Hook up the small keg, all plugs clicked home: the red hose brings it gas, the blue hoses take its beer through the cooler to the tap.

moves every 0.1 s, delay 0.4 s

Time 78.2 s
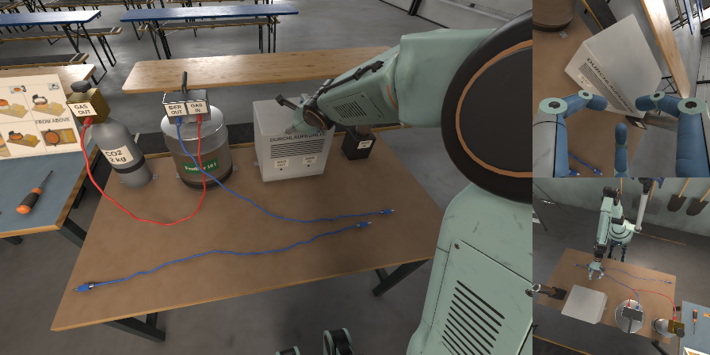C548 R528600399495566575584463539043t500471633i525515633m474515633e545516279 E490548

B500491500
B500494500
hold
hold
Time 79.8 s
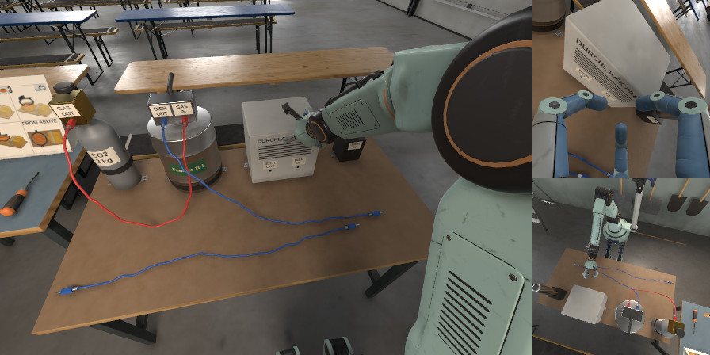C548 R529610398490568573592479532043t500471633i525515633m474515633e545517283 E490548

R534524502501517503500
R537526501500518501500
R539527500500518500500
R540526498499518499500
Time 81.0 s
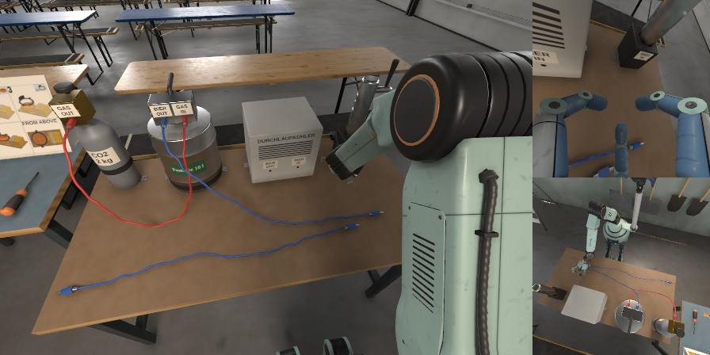C548 R571642396533568566593491463043t500471633i525515633m474515633e549531303 E490548

R524527479492517498500
R520526477491516499500
R517526476490515500500
R514524478491514500500
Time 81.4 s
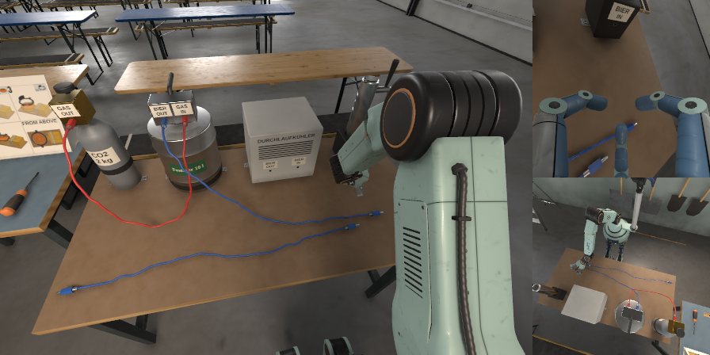C548 R584652390549571551582484444043t500471633i525515633m474515633e551538309 E490548

R510521480492513500500
R505515485494509501500
R502510490496505501500
R501505494498503501500
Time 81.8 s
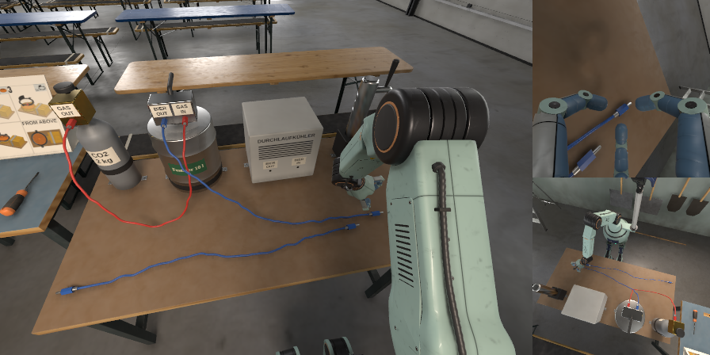C548 R595665379560576526564473428043t500471633i525515633m474515633e553546316 E490548

hold
R500500500
hold
hold
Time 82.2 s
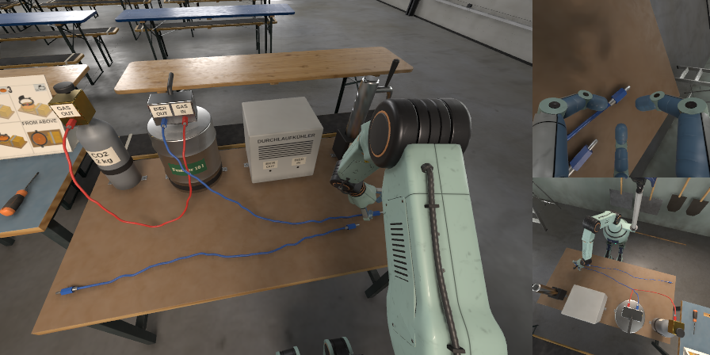C548 R598673372562578510554467422043t500471633i525515633m474515633e554551319 E490548

R504502501
R509506501499501499500
R515511502
R519516503500501500500
R516518502
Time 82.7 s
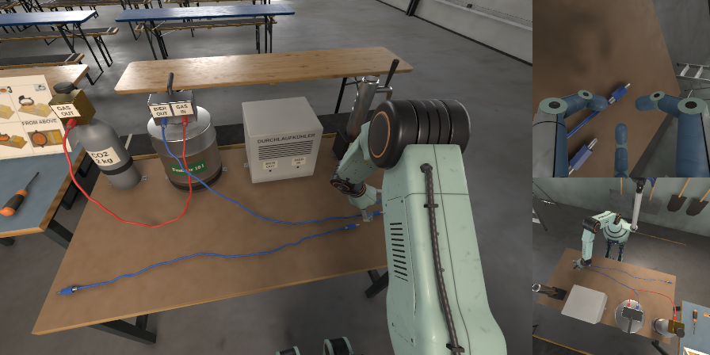C548 R598673371562578509553467422043t500471633i525515633m474515633e555551319 E490548

R510517501
R504513500
R501509500
R499504500500500500500
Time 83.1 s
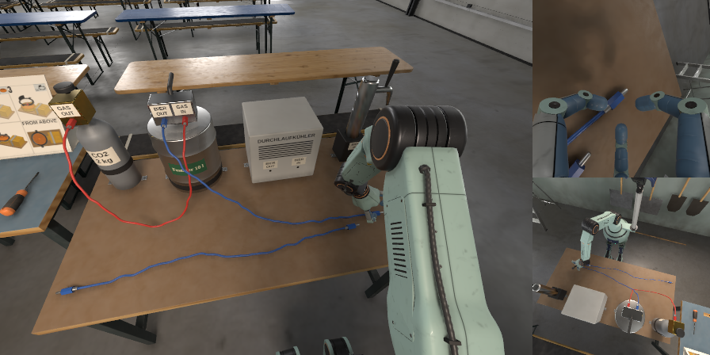C548 R604678372562578507552466422043t500471633i525515633m474515633e558556322 E490548

R499501500
hold
hold
R500501500t500506500i496497500m504497500
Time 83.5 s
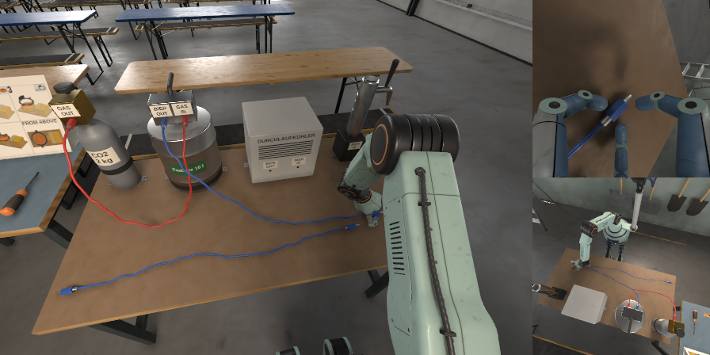C548 R607683372562578507552466421043t500471633i525515633m474515633e560561324 E490548

hold
R500502500t500505500i496497500m504497500
R500502500t500503500i496498500m505498500
R500502500t500503500i496498500m505498500
R501503500t500503500i496498500m505498500
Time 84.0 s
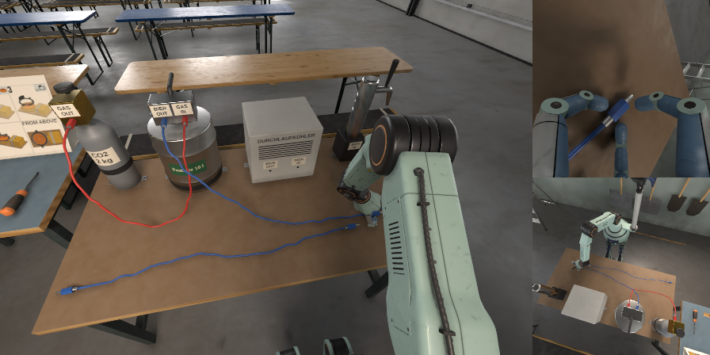C548 R607684372562578507552466421038t500474633i524514633m476514633e560561324 E490548

R501503500t500503500i496498500m504497500
R501504499t500503500i496498500m504497500
Rt500504500i496498500m504497500
Rt500499500i496497500m500500499
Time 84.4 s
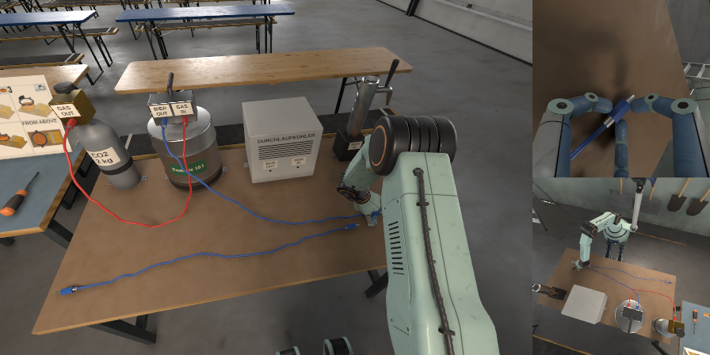C548 R606684373562578507552466421027t500479633i519511633m482511633e560561324 E490548

Ri496497500m499500499
Ri495497500
Rt500502500i498499499m503498499
Rt500505498i495498497m506496497
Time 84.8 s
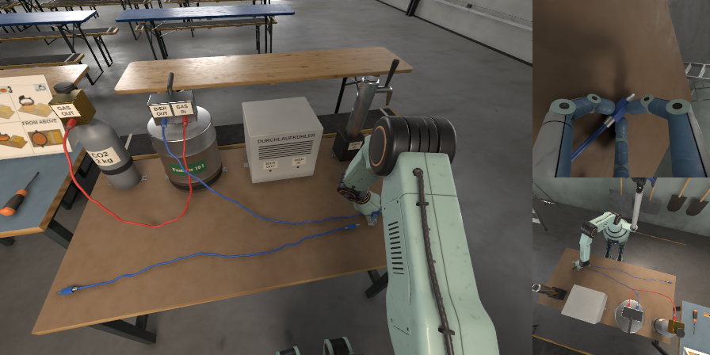C548 R607685373562578508552467421019t500482633i514508633m485509633e560562324 E490548

hold
Rm504497498
Rt500503499i496498498
hold
Rm504496497
R500501499
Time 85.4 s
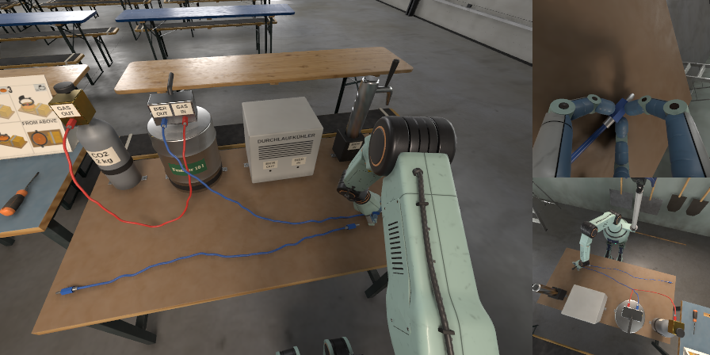C548 R607685373562578507552466421017t500482632i512507632m486509632e560562324 E490548

R500499499i498499500
R500493500
R501486501t500504498m505495496
R501477501500499499500t500504497i498499499m505494495
R500472503500498499500t500505497i497499499m506493495
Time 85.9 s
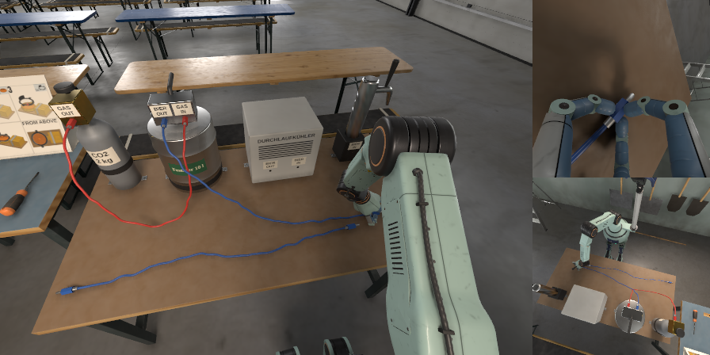C548 R607685372562578507552466421015t500482632i511506631m486509632e560562324 E490548

R499472506501495498500m507493494
R500474509502492496500
R498480513502488494500
R496485517503485493500
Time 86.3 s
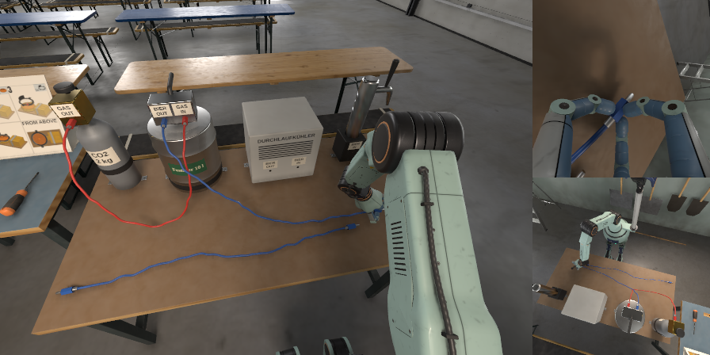C548 R607679372563578508552466422015t500482632i510506631m486509632e559557322 E490548

R492488519503483494500
R489490519503483495500t500506496i500499500m507493494
R486491519503482495500
R483492518503482496500
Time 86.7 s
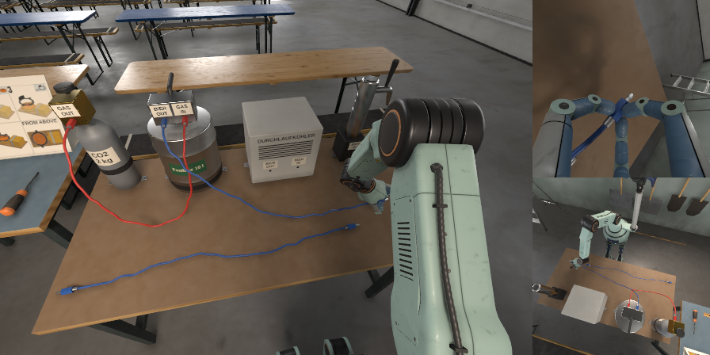C548 R606668377565574517559465428014t500482632i509505631m486509632e558550318 E490548

R480493517502482497500
R477494515502481498500
R475495513502481499500t500507495i499499500m508491492
R473496511501481499500i498499500m509490492
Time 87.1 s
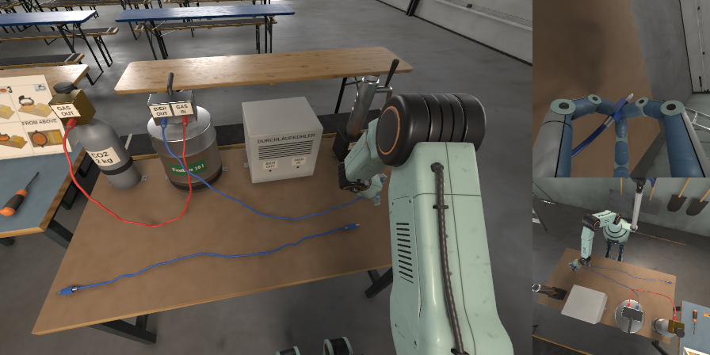C548 R602663385564567537573462443014t500482632i509505630m486509632e556548317 E490548

R471497509500482499500t500508495i497498499m510490491
R468498508500481500500t500507495i499499500m508490492
R467500505500481501500i500500501m508491493
R466501502499481501500m509490492
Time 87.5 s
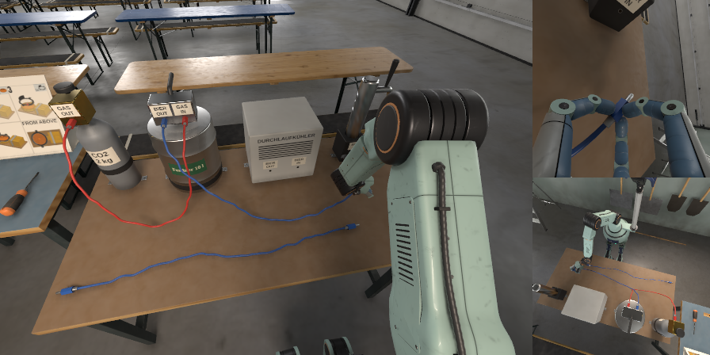C548 R592660393554564555584460464014t500482632i509505631m486509632e554546315 E490548

R465502499498481501500t500508495i498499500m510490491
R464502496498481501500t500509494i498499499m510489490
R465504493497481501500
R464505490496481502500
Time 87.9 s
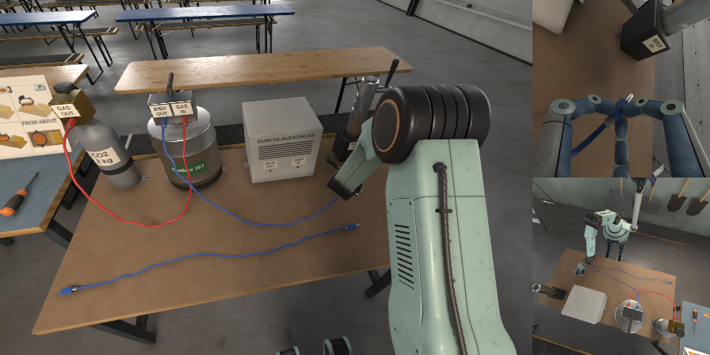C548 R578659396537563568591459488014t500482632i509505631m486508632e552543314 E490548

R465505487495482502500
R466505485495482501500
R469506486495483501500i499500500
R472507491495485501500
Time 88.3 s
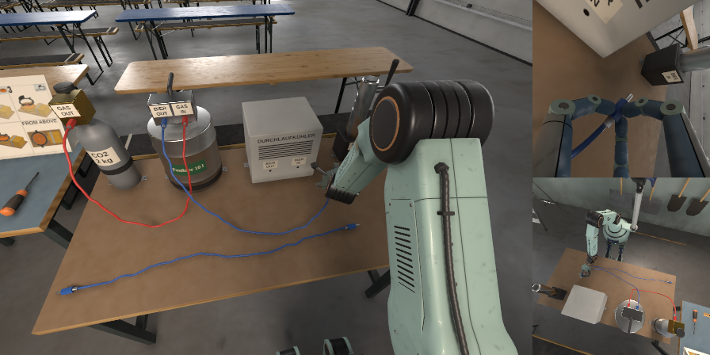C548 R562661395517566574590460515014t500482632i509505631m486508632e550541312 E490548

R478508502496489501500
R484508513497493501500
R488508524499496501500t500506495i501501501m507492493
R491508532
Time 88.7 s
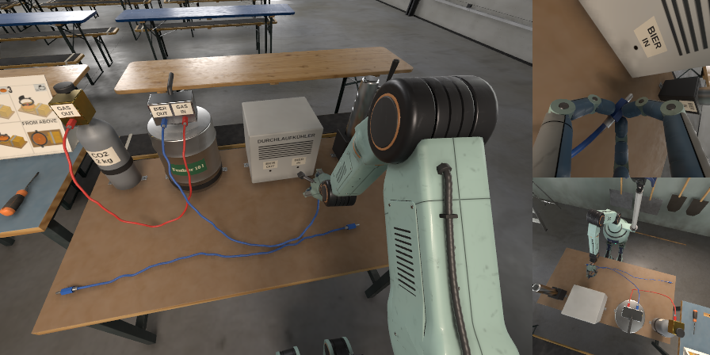C548 R549663390499570571585463537014t500482632i509505631m486508632e548539311 E490548

R494508531t500507495m508491492
R496506527t500508495i500500501m509490492
R497504519t500509494i498499500m510490491
R498502512500500500500t500508495i500500501m509490492
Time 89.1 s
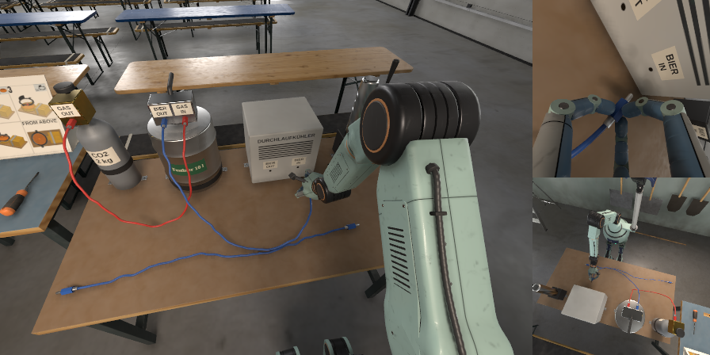C548 R539667394488574567579466551014t500482632i509505631m486509632e547543313 E490548

R499501505t500507496m507491493
R500500502m507492494
Rm508492493
hold
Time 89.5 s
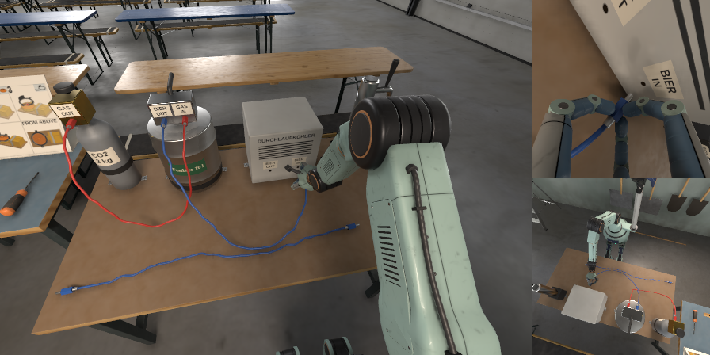C548 R537669405488574567579466552015t500482632i510505631m486508632e546550318 E490548

hold
R500499503501501500500
R499498507
R498498510502501500500
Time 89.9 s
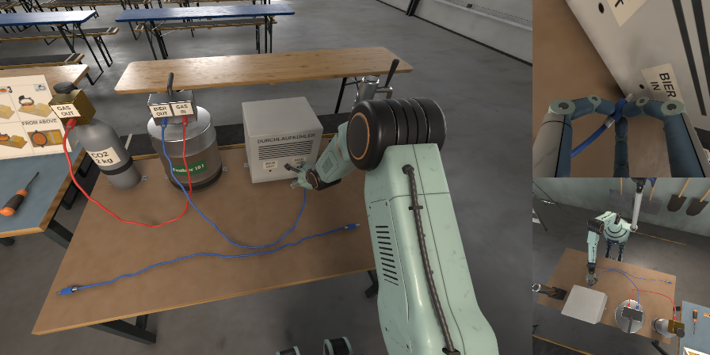C548 R536670407488574567579466552015t500482632i510505632m486508632e546551319 E490548

R498498511502502501500
R498499510
R499500508
R499500506
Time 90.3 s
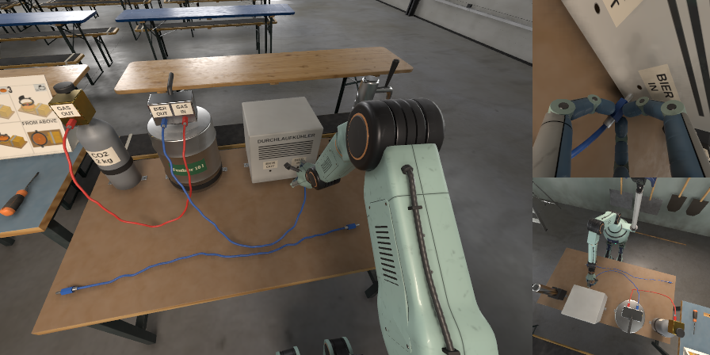C548 R536669408489573567579466551015t500482632i510505632m486508632e546551319 E490548

R499500504
hold
hold
hold
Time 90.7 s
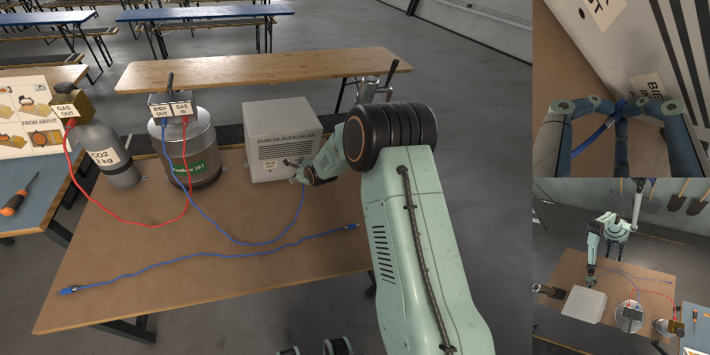C548 R536669412489572569580465549015t500482632i510505632m486509632e545553320 E490548

R500499501502500500500
R500499503503500500500
R499499505503500500500
R499499507504500501500i496498497
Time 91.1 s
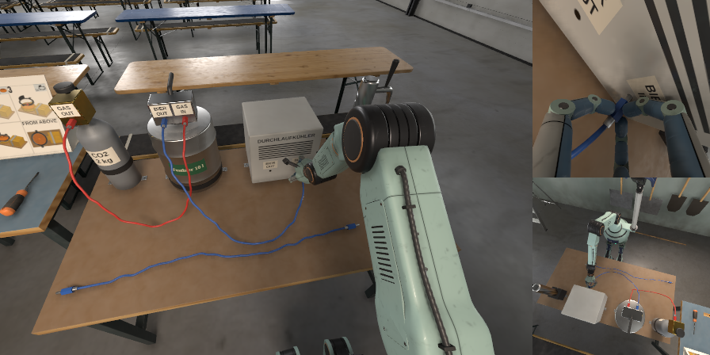C548 R535669414489572569580465549015t500482632i510505632m486509632e545554320 E490548

R498499507i493496494m509492493
R499499506503500500500t500508495i495497495m510491492
R499499504502500500500i497498498
Ri499500500m510491491
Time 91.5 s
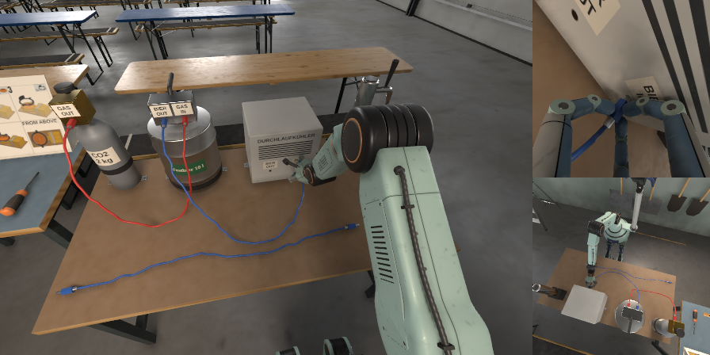C548 R535669414489570571580464547015t500482632i510505632m486508632e545554321 E490548

Ri500500501
hold
R500499502t500507496m508493494
R500500500t500502499m503497498
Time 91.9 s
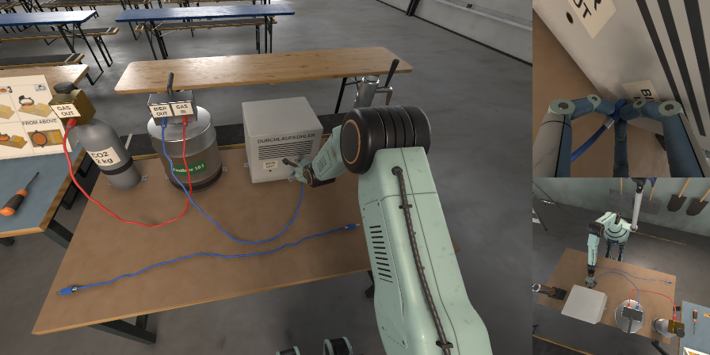C548 R535669416489567573581463546012t500481632i506503628m485508632e545555321 E490548

R501501498t500499500i501501500m499500500
R501502494t500497500i502501500m498501500
R501502491
R501503490
R501503491t500501500i502501500
Rt500502500i506504502
Ri507504502
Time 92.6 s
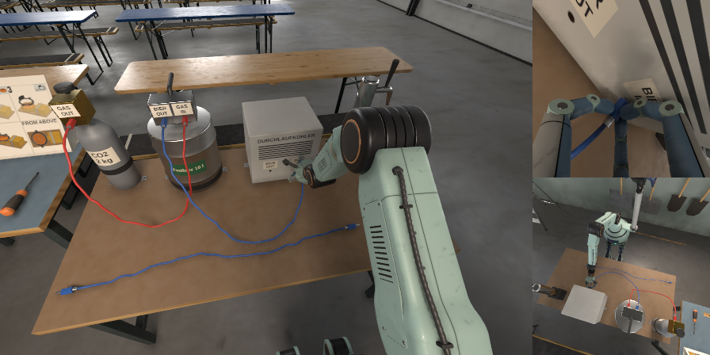C548 R535669415489567574581463546014t500480632i507504629m485508632e545555321 E490548

Ri505503502
Ri503502502
Rt500506500i498499502m505498500
hold
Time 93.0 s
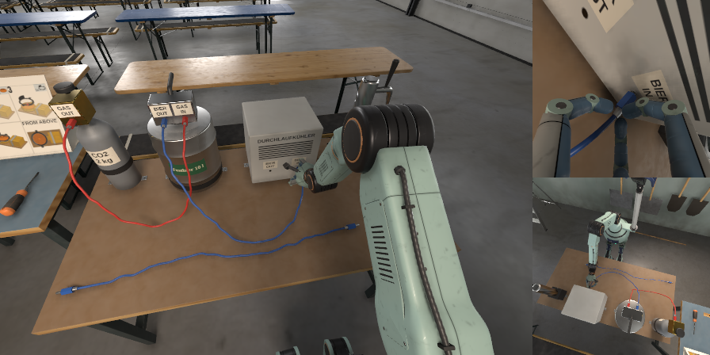C548 R536670411489567574581463546018t500480632i510506629m483509633e545554321 E490548

R500500501t500505500i496498501
Rt500504500i496498500m505498500
R500500502t500499500i499500500m504497500
R499500503t500502498i496498497m503498497
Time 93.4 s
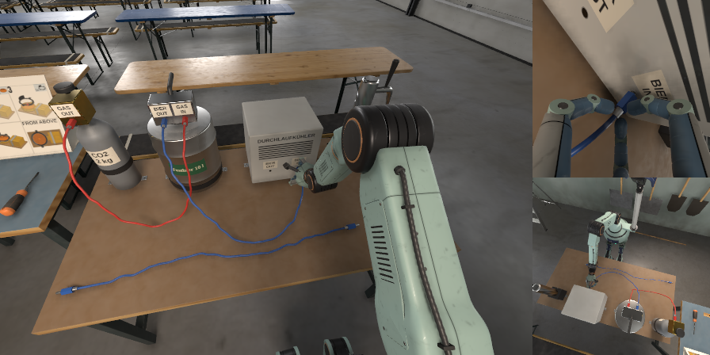C548 R536670411489567574581463546019t500482632i515509632m484509633e545554321 E490548

R499500505t500503497i495497496m504497496
R498499506m504498497
R498498508i498498499
R498498510
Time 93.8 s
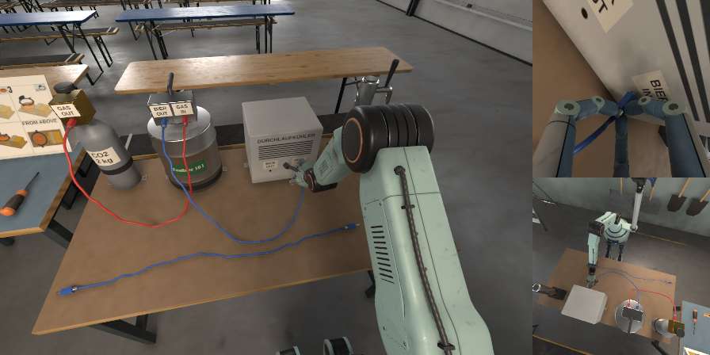C548 R536670412489567574581463546011t500486633i512507633m489507633e545554321 E490548

R498499511
R498499512
R498499513t500504499i499499499
R498501510
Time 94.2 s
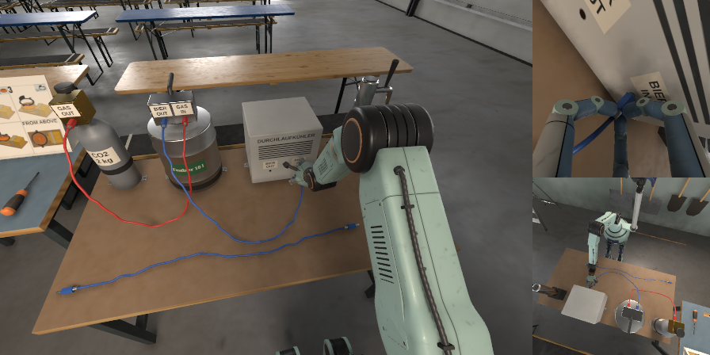C548 R535669413489567573581463546010t500485632i509506631m487506632e545554321 E490548

hold
R499500504
R500501500
R500502497
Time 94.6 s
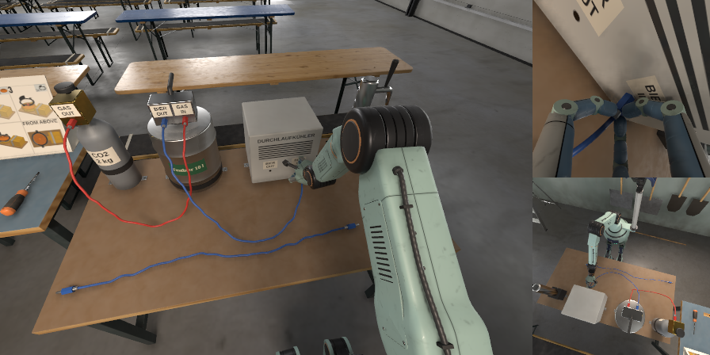C548 R535669415489567573581463546010t500485631i509505630m487506632e545555321 E490548

R501502495
R501502495i497499499m505496496
Rt500503498i496498498
Rt500504497i495497497m505495495
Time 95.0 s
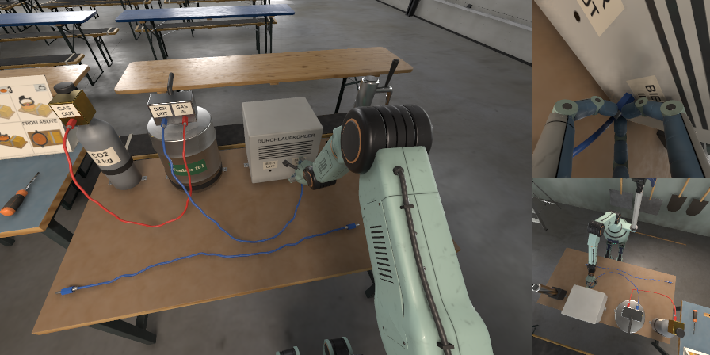C548 R535669414489567574581463546009t500486632i508505630m487506632e545555321 E490548

R500500499t500506497i495497498m506494495
Rt500505497m507495495
R501499497t500500499i503502501m502498497
R501499495t500491500i512507503m492503499
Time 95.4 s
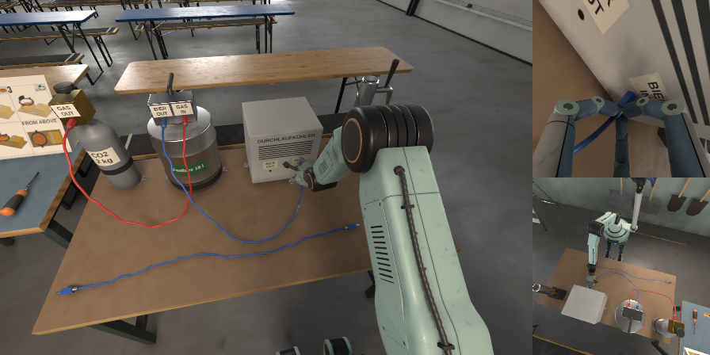C548 R535669412489567574581463546008t500487632i509505630m489507632e545554321 E490548

R502498490t500485502i518510503m486507500
R503497484t500486501i516509503m486507502
R505494478
R506490471t500497500
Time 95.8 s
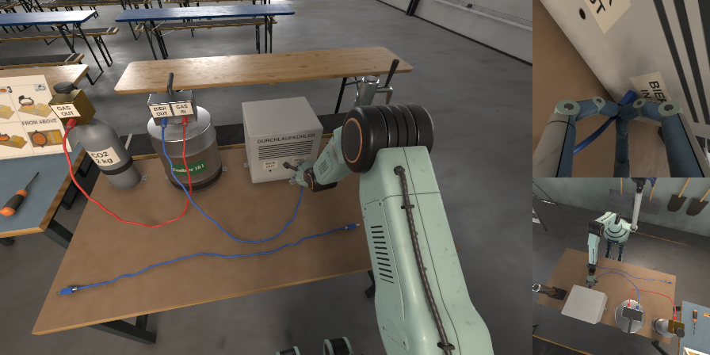C548 R536670412489567574581463546006t500487632i506504629m490507632e545554320 E490548

R506487464t500499500
R507487460
R506490466
R505493476
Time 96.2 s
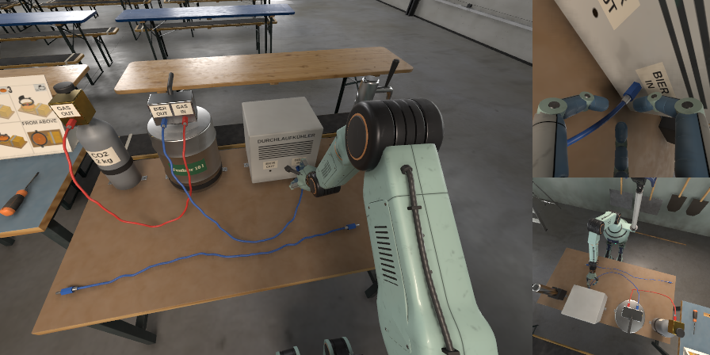C548 R537668405489567574581463546039t500472633i524514633m477513632e546550318 E490548

R502497488
hold
hold
hold
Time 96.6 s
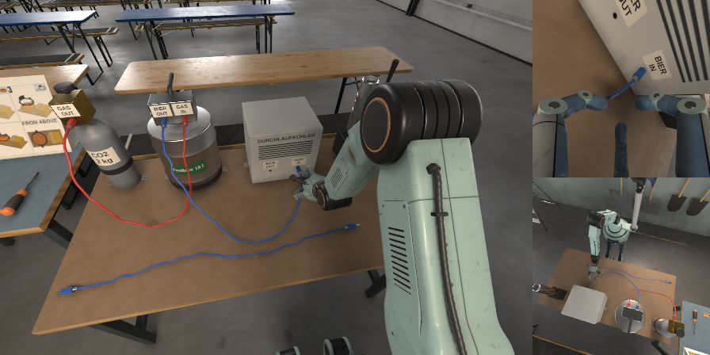C548 R539663391489566574581462546042t500471633i525514633m475514633e547541312 E490548

R503500501500502500500
R506499503501505500500
R510498505502508501500
R514498506502512501500
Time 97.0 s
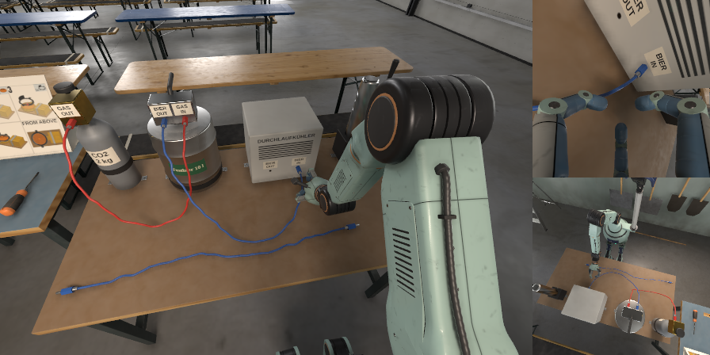C548 R540662386489567574581463546042t500471633i525514633m475514633e547539310 E490548

R518499506502515500500
R521499505502517500500
R522499503501518501500
R522500501501519501500
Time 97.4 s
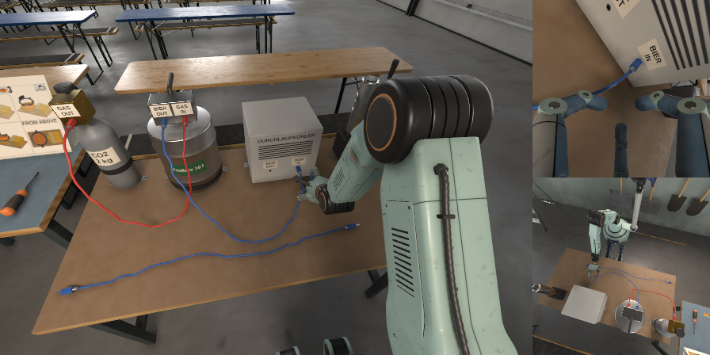C548 R544662388495565576585463538042t500471633i525514633m475514633e547540310 E490548

R522501498501519500500
R521501495500519500500
R520502493499519501500
R519503491499518501500
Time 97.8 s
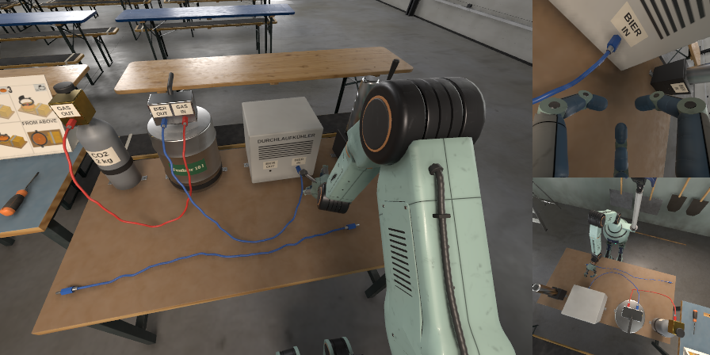C548 R553661390513564576592463514042t500471633i525514633m475514633e546540311 E490548

R518504488499518501500
R517505486498519501500
R514506484498519501500
R512507482497518501500
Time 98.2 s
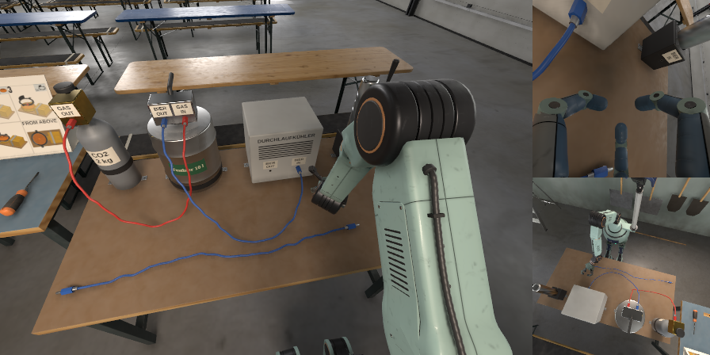C548 R563662387533564569593465489042t500471633i525514633m475514633e545541312 E490548

R511507481497518502500
R509508479497518502500
R506508477496518503500
R504508476495518503500
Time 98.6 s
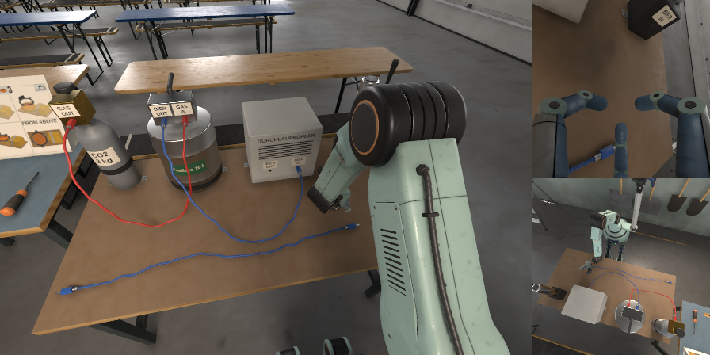C548 R570664381547567558588466467042t500471633i525514633m475514633e543542312 E490548

R501509476495518504500
R499509476496517504500
R496509477496516504500
R495508480496513503500
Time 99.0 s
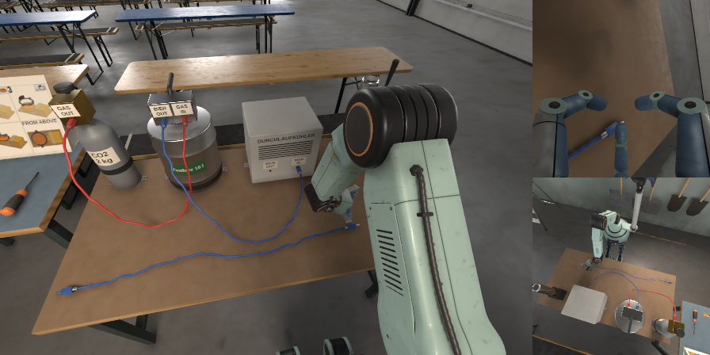C548 R574668370558572539577467445042t500471633i525514633m475514633e542543313 E490548

R496505486497509503500
R498503491498506502500
R499501496
R499501499499501500500
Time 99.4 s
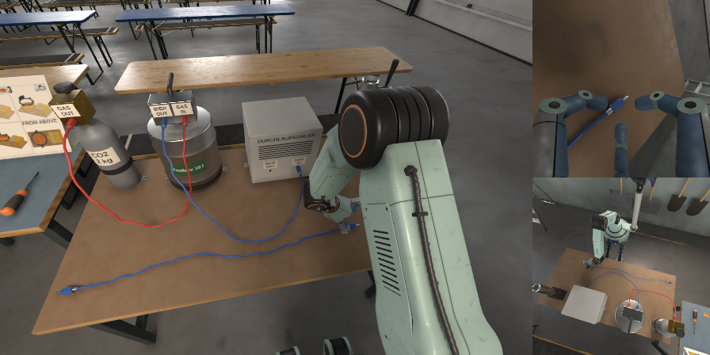C548 R573672360561577520563468430042t500471633i525514633m475514633e540544313 E490548

hold
hold
R505503501
R510507502
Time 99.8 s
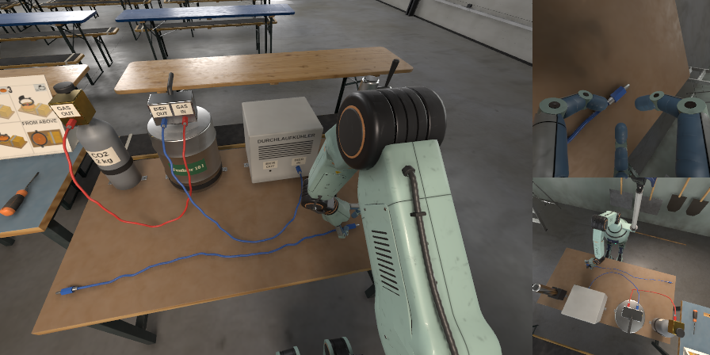C548 R572673356560579513559467426042t500471633i525514633m475514633e540545314 E490548

R516512504500501501500
R518516504
R513518502
R507516501
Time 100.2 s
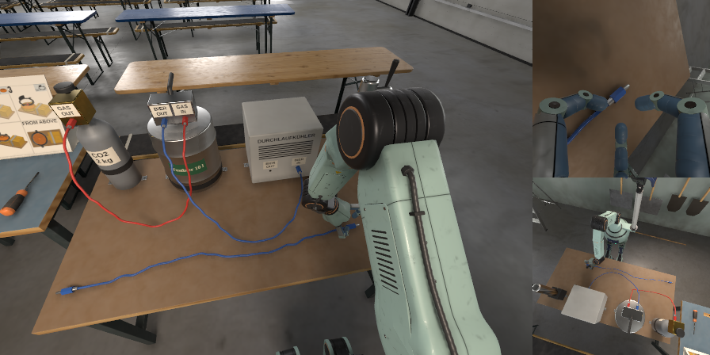C548 R573674357560579513559467426042t500471633i525514633m475514633e540545314 E490548

R503513501500500500500
R501508500
hold
hold
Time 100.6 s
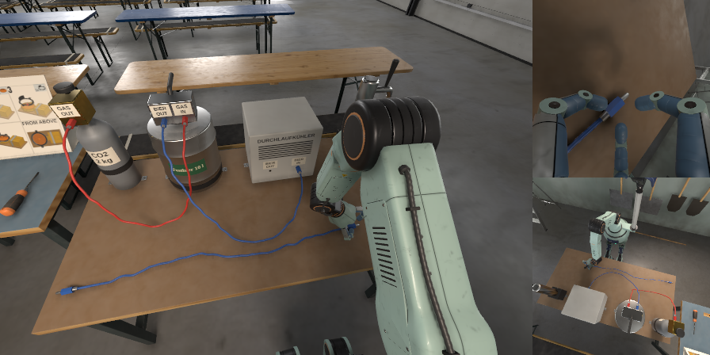C548 R579681358560579512558467426042t500471633i525514633m475514633e544550318 E490548

R499500500
hold
Rt500506500i495498500m505498500
R501501500
Rt500505500i495497500m505497500
